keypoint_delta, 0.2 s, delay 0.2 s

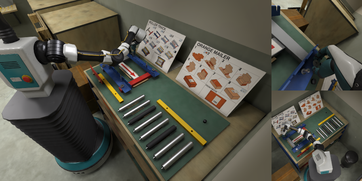R -76 698 1117, 0 100 0, -71 0 70, 19, tips 14 31 123, 24 64 125, 7 65 125, -10 41 63, -21 39 57. Base. Camera 757, -5 73 68, 100 6 0

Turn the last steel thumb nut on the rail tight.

R499499500480500505520500491t507536483i497480493m498478490r500500495l500501496
